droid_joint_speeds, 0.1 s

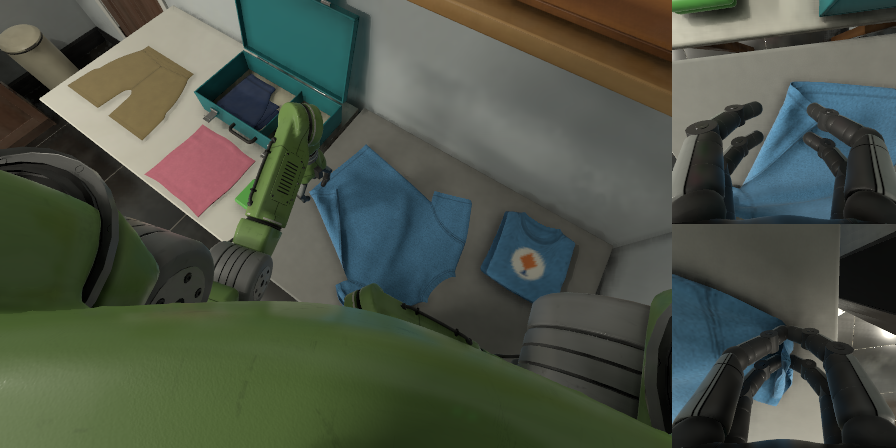R joints -74 -47 27 118 138 122 64, 123 -44 799, -1 -1 -100, -85 53 0, 0, tips 19 -1 147, 18 8 147, -18 9 148, -18 -8 148. L joints -7 -34 81 55 135 127 -71, 436 154 877, 0 0 -100, 85 -53 0, 46, tips 18 31 147, 18 -31 147, -18 -31 147, -18 31 147. Torso joints 744. Base. Camera 85 11 1564, 34 7 -94, 20 -98 0

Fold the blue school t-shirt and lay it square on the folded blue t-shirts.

[0.07, 0.01, 0.01, -0.02, 0.00, 0.01, -0.07, 1.00, 0.000, 0.000, 0.000, 0.000, 0.000, 0.000, 0.000, 0.000, 0.000, 0.000, 0.000, 0.000, 0.00, 0.00, 0.00, 0.00, 0.00, 0.00, 0.00, 0.63, 0.000, 0.000, 0.000, 0.000, 0.000, 0.000, 0.000, 0.000, 0.000, 0.000, 0.000, 0.000, 0.000, 0.000, 0.000, 0.00]
